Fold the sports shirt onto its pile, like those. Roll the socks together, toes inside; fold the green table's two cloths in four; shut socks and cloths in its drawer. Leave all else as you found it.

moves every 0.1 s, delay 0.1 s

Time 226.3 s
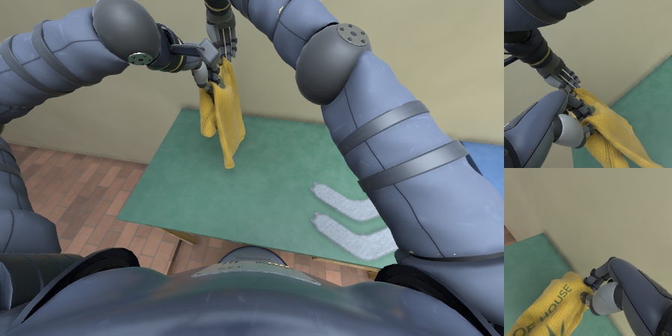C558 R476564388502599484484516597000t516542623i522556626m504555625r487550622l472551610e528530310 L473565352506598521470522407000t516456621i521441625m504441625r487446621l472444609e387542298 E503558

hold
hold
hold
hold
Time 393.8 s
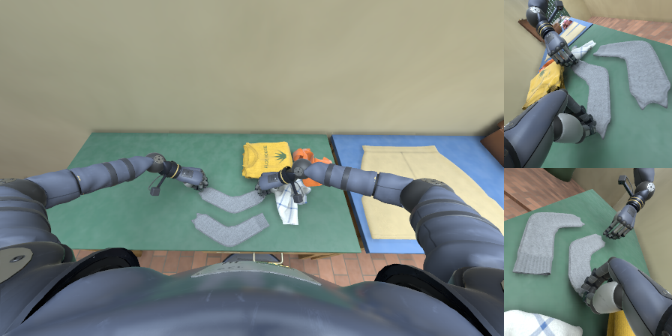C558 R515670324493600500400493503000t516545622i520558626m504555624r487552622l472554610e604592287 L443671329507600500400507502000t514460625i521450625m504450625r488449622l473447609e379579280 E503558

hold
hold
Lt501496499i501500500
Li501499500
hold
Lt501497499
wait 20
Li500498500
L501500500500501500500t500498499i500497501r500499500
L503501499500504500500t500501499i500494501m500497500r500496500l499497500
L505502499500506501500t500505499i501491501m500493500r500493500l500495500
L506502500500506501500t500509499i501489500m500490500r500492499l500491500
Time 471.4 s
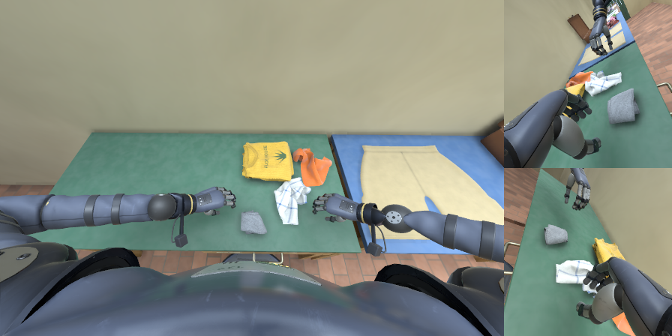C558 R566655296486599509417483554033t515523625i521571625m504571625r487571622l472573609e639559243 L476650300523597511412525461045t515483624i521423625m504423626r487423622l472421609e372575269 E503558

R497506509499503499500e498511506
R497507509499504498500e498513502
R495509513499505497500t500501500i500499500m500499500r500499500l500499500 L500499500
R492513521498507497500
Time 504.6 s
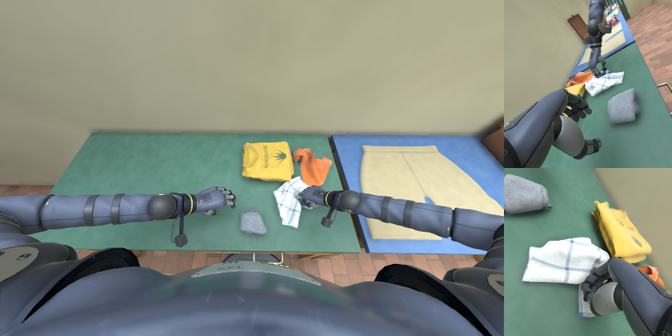C558 R560677314501600499428502570000t516550618i521557624m504556622r488558621l472560609e629580261 L476649300523597511412525461045t515483624i521423625m504423626r487423622l472421609e372575269 E503558

Rr500503500l500503500
Rt500493502i501504502
Rt500497500
hold
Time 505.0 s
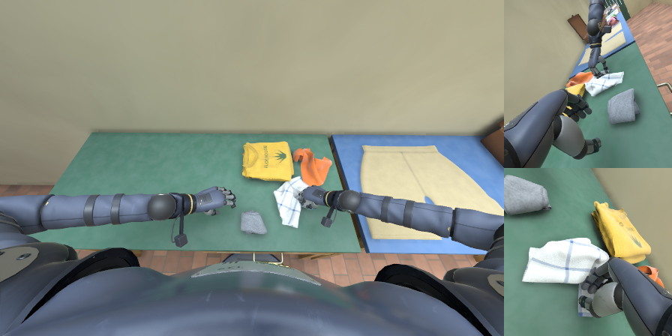C558 R560677314501600499428502570010t515535624i521559625m504560625r488561621l472562609e629580261 L476649300523597511412525461045t515483624i521423625m504423626r487423622l472421609e373575270 E503558

hold
Ri500504501
hold
R500500500
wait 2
Ri500502500
hold
R502501499i500501500
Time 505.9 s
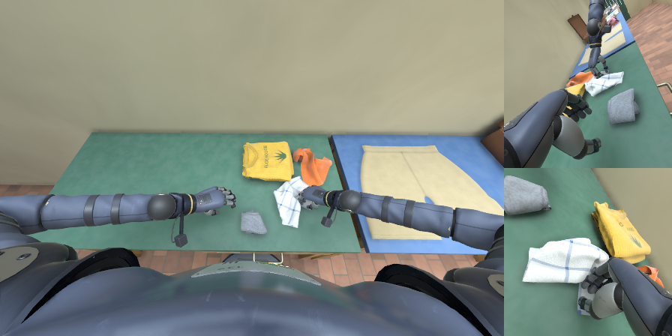C558 R560677314501600499428502570013t515533624i521562626m504560625r488561621l472563609e629580261 L476649300523597511412525461045t515483624i521423625m504423626r487423622l472421609e372575269 E503558

R505501496
R509501494
R510501493i500499499
R510501492499500499500
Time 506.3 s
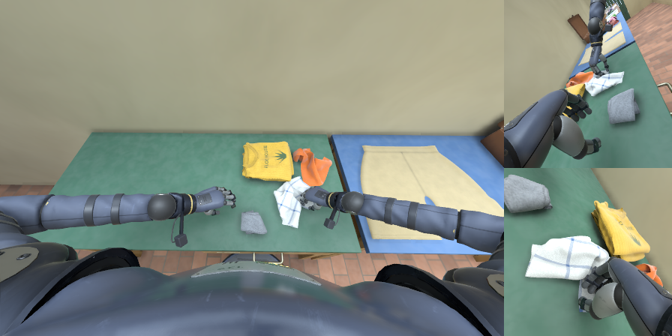C558 R563677312501600499428502570013t515533624i521563626m504560625r488561621l472563609e630579260 L476649300523597511412526461045t515483624i521423625m504423626r487423622l472421609e373575269 E503558

R510501492i500498499
R510501493
R509501493
R509501493
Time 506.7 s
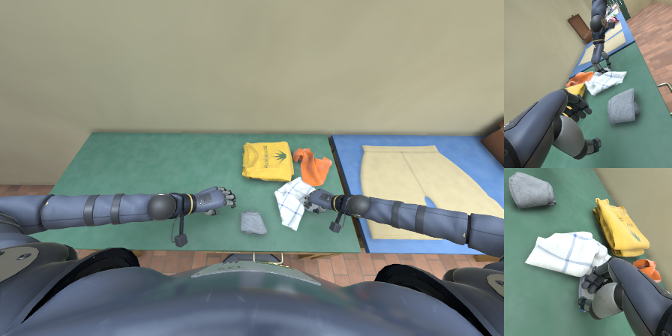C558 R567677309502600498428502570013t515533624i521561625m504560625r488561621l472563609e632577257 L476649300523597511412525461045t515483624i521423625m504423626r487423622l472421609e373575269 E503558

R510501492i500499501
R508501494t500498500i500502501m500504500r500503500l500503500
R504500497
R501499499t500495500i500506500m500506500r500505500l500505500
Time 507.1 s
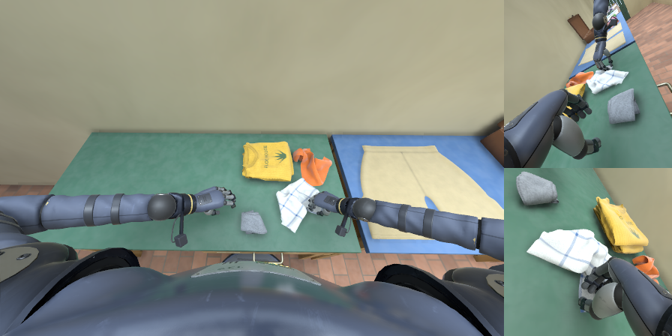C558 R570677307502600498428502570015t515532624i521561626m504562625r488562621l472564609e633575255 L476649300523597511412526461045t515483624i521423625m504423626r487423622l472421609e373575270 E503558

R500498501500500500500i500506500m500503500
R499496501501500501500t500494500i500507500m500504500r500505500l500505500
R499496501t500496500i500503500m500503500
R499496500t500495500i500504500m500505500r500505500l500505500
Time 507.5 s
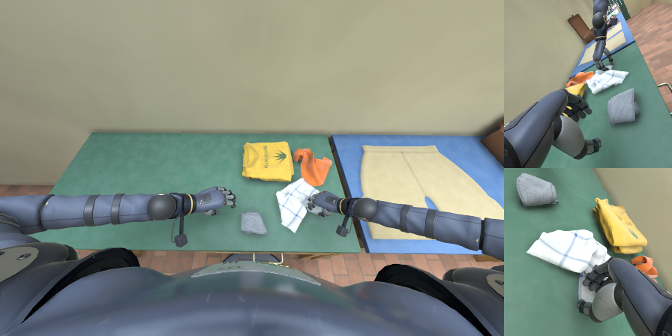C558 R570676307501600499428502570026t515527624i521569626m504567625r488568622l472570609e633574254 L476649300523597511412525461045t515483624i521423625m504423626r487423622l472421609e372575269 E503558

R499496500501500501500i500502500
R499497501t500495500i500505500m500505500r500505500l500505500
R499497501i500503500
R499496501t500494500i500505500m500505500r500505500l500505500
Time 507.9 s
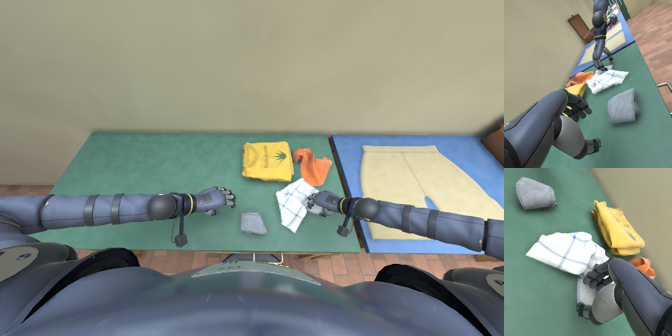C558 R569674307500600500428500570035t515522624i521572626m504572625r488573622l472575609e634574253 L476649300523597511412525461045t515483624i521423625m504423626r487423622l472421609e372575269 E503558

R500496500501500501500m500504500
R500497500t500494500i500505500m500506500r500505500l500505500
R500497500501500501500m500504500r500504500l500504500
hold
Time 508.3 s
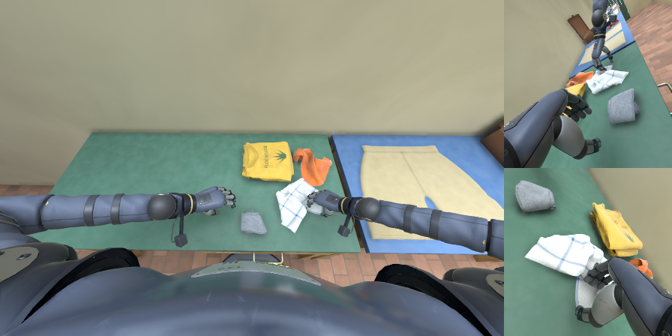C558 R569673307499600501428499570047t515516624i521577626m504578625r488578622l472580609e634573253 L476649300523597511412525461045t515483624i521423625m504423626r487423622l472421609e372575269 E503558

R500499500
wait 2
R501502500500498500500t501503500i500498500m500499500r500498500l500498500
R503505501500496500500t501509499i500495499m500498499r500495500l500495500
R504506501500496500500t501503500i500498500m500499500
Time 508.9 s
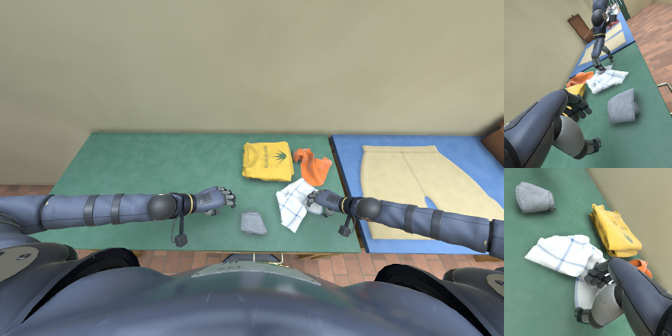C558 R569673307499600501428498569049t515515624i521579626m504579625r488580622l472581609e634572253 L476649300523597511412525461045t515483624i521423625m504423626r487423622l472421609e372575269 E503558

R504506501500496500500t501512499i500494499m500496500r500495500l500495500
R504506501500496500500t500501501i500497501m500497501
R503505501500497500500i500497500m500495500
R502504501500498500500t500503500i500497500m500498500r500496500l500496500
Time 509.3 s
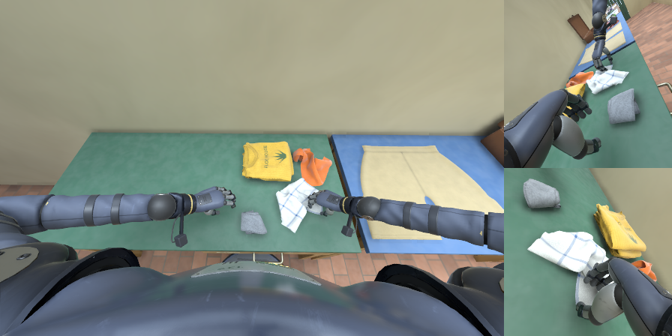C558 R571675308499600501423498564035t516524624i521573625m504576625r488574622l472575609e634571257 L476649300523597511412525461045t515483624i521423625m504423626r487423622l472421609e372575269 E503558

R501504500t499499500i500500499m500497500r500499500l501500500
R500503500
R500503499i500501500m500499500r500502500l500502500
Rt500497501
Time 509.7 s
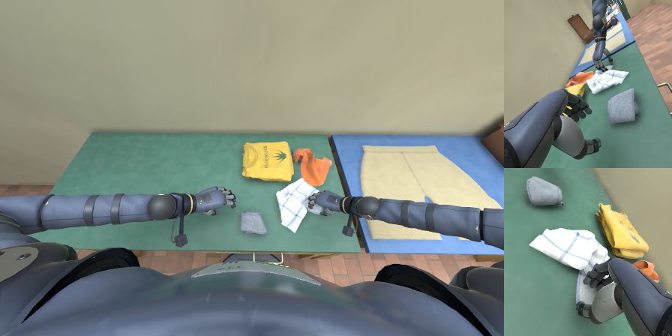C558 R571677308498600501422498563034t515524624i521572625m504573625r488572622l473574609e633571259 L476649300523597511412525461045t515483624i521423625m504423626r487423622l472421609e372575269 E503558

R501502500
hold
Rt501496500
Rt500499500i500501500r500497500l500497500
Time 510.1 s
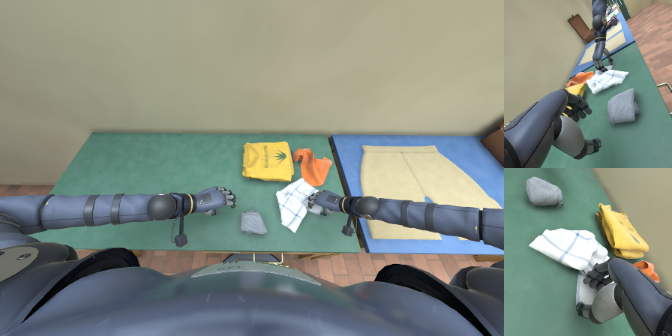C558 R571677308499600501422498563034t515523624i521572625m504572625r488573622l472575609e633571260 L476649300523597511412526461045t515483624i521423625m504423626r487423622l472421609e373575269 E503558

Ri500499500m500498500r500498500l500498500
Rt500505500i500498500m500499500r500495500l500495500
Rt501515497i500493499m500496499r500496500
Rt502526492i499487497m500494498l500496500
R501502500501500501500t504532487i499483495m500490497r500497500l500497500
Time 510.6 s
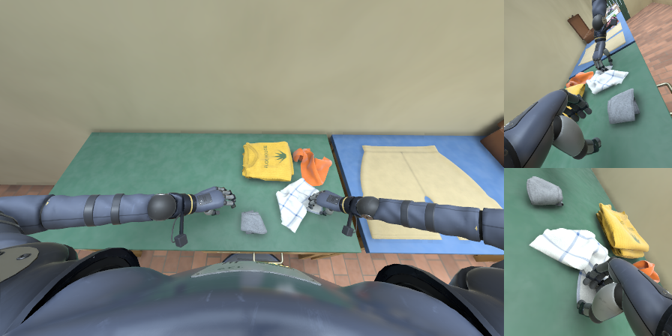C558 R572677308499600501422498563023t515531623i521568625m504570625r488568622l472570609e633571260 L476649300523597511412526461045t515483624i521423625m504423626r487423622l472421609e373575270 E503558

Rt503522490m500491498r500496500l500496500
Rt501509497i500493498r500496500l500496500
Rt501503500i500493499r500496500l501496500
R500500499500500501500t500502501r500496500l501496500
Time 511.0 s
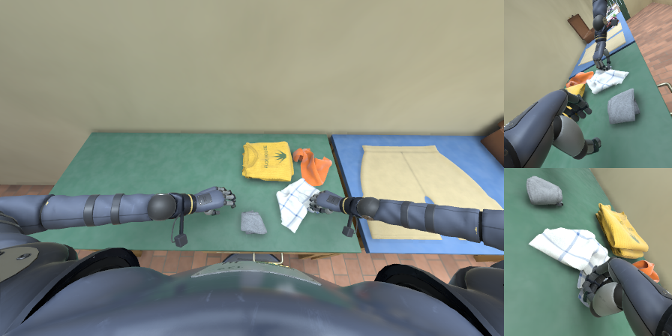C558 R572677308498600502422497563000t517550617i521561623m504560622r488564622l472566609e633571259 L476649300523597511412525461045t515483624i521423625m504423626r487423622l472421609e372575269 E503558

Rt500500501i500493499m500499501r500496500l500496500
Rt500499502i500494499r500496500l500496500
R500501500501500500500t500499501i500495499m500499501r500497500
Rt500499501r500497500l500498500
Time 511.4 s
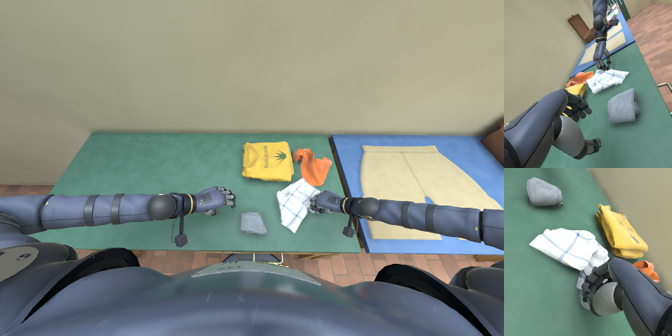C558 R572677308497600502422496563000t516548619i521558624m504559623r488559622l472561609e633571259 L476649300523597511412525461045t515483624i521423625m504423626r487423622l472421609e373575269 E503558

Rt500498501i500498499l500498500
Rt500496502i500500501m500500501
Rt500494503i500501501m500501501r500499500
Rt500494503i500502501l500499500
Rr500498500l500498500
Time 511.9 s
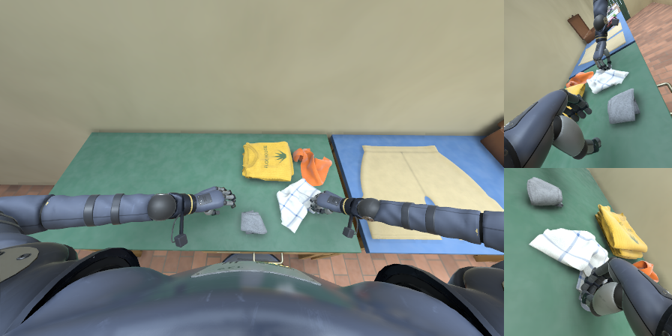C558 R572677308497600503422496563000t516543622i521556624m504559624r488557622l472559609e633571259 L476649300523597511412525461045t515483624i521423625m504423626r487423622l472421609e373575269 E503558

Rt500496502
Ri500502501
Rt499495502
R501501500500500501500t499494502m500500501r500502500l500502500
Rt500498501m500501501r500501500l500501500
Rt500504499i500498499m500499500r500499500
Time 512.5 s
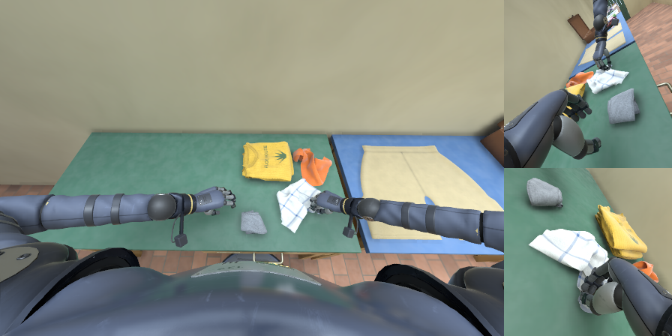C558 R572677308496600503422495563003t515541623i521558625m504560625r488555622l472557609e633571259 L476649300523597511412526461045t515483624i521423625m504423626r487423622l472421609e373575270 E503558

Rt501511496i500494498m500497499l500499500
Rt502517493i499490497m500495498r500499500
R500501500501500501500t503523488i499487495m500493497
Rt504523487i499486494m501493497l500499500
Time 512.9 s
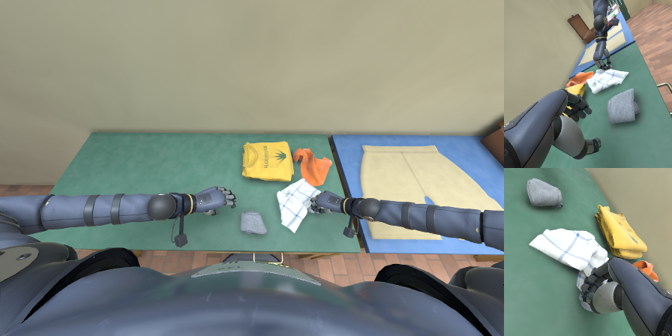C558 R572677308496600503422495563000t515548621i521556624m504557624r488554622l472557609e633571259 L476649300523597511412525461045t515483624i521423625m504423626r487423622l472421609e372575269 E503558

Ri499485494r500499500
Rl500499500
Rt505520489i499484493m500495498l500499500
Rr500499500
Ri500483493
R500498501l500499500
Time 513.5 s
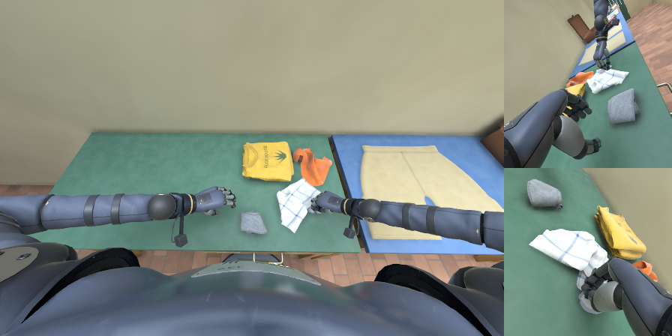C558 R572677308495600504422494563000t514552620i520557625m504554623r488553622l472556609e633571258 L476649300523597511412525461045t515483624i521423625m504423626r487423622l472421609e373575270 E503558

R500494500
R499490500
R499488500
R500488500
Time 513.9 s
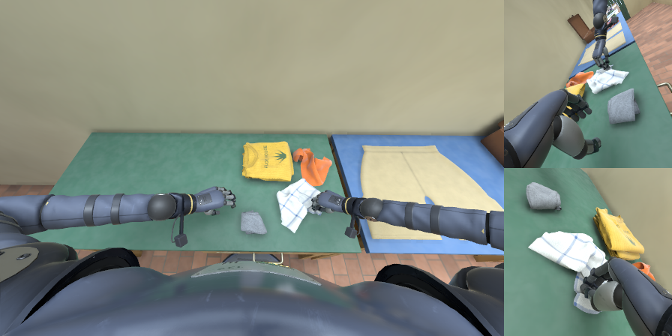C558 R572674308495600504422494563000t515553619i523556625m504554624r488553622l472555609e634569258 L476649300523597511412525461045t515483624i521423625m504423626r487423622l472421609e372575269 E503558

R501488499
R500488500t500492505i498497501m500498502r500495500l500495500
R499488500t500490505r500498500l500498500
R500491500i498495500m500497501
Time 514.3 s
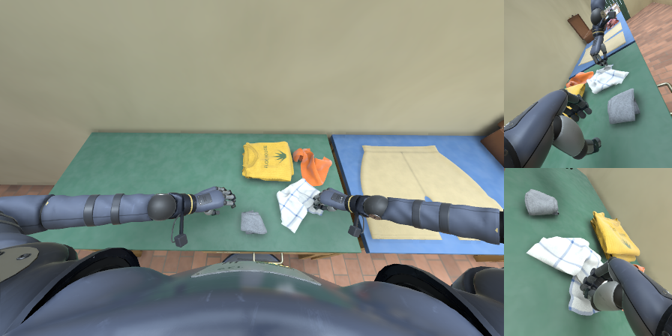C558 R572669308495600504422494563000t515550622i522557626m504554625r487551622l472553609e635565257 L476649300523597511412525461045t515483624i521423625m504423626r487423622l472421609e372575269 E503558

R500496500t501503499i499493497m500498499l501501500
Rt501502499i500495498m500499499
Rt501503499
hold
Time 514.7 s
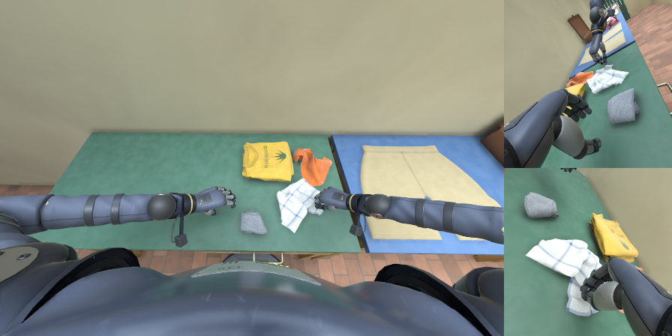C558 R572668308495600504422494563000t514546623i522554626m504553625r488551622l473553609e636564257 L476649300523597511412525461045t515483624i521423625m504423626r487423622l472421609e372575269 E503558

Ri499496499
R500501500500503500500t501500500i499497499m500501500r500501500l500501500
R500501501500508500500t501497500i499499499r500503500l500503500
R501502501499510500500t501489501i500505500m500506500r500508500l499509500
R502502502499510499500t501493501i500501500m500501500r500504500l500504500
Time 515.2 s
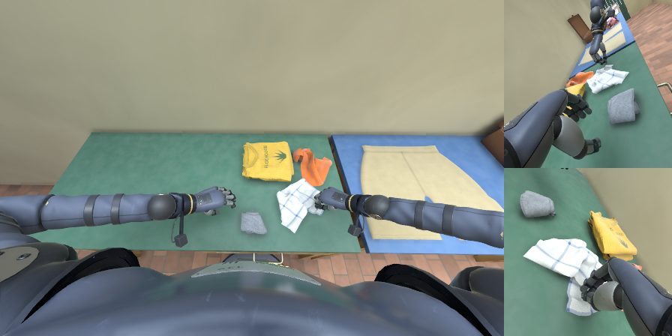C558 R571668308495600504426494567000t514545623i521554626m504553625r488552622l473554609e636567253 L476649300523597511412525461045t515483624i521423625m504423626r487423622l472421609e373575269 E503558

R502502504500510499500t501489501i500507500m500508500r500509500l500508500
R501502503500511500500t500497500i500501499m500502500r500502500l500502500
R501502503500511500500t500492500i500508500m500508500r500508500l500507500
R501502502500511500500t500498500i500502500m500501500r500501500l500502500
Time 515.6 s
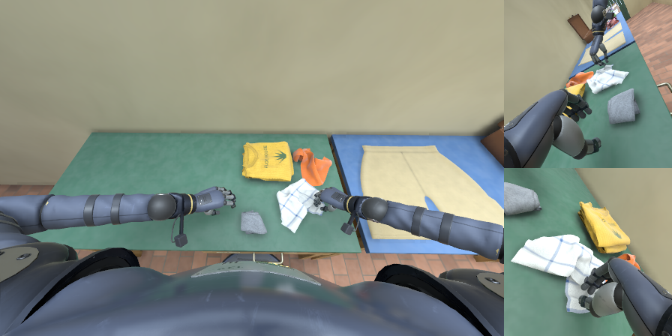C558 R572669309497600503437495577010t515534624i521559625m504560625r488560622l472562609e636572247 L476649300523597511412525461045t515483624i521423625m504423626r487423622l472421609e372575269 E503558

R501502502500510500500t500492500i500508500m500508500r500508500l500508500
R501502502500510499500t500498500i500501500m500502500r500502500l500502500
R501502503499510499500t500492500i500507500m500508500r500508500l500508500
R501503503499510500500t500498500i500502500m500502500r500502500l500502500
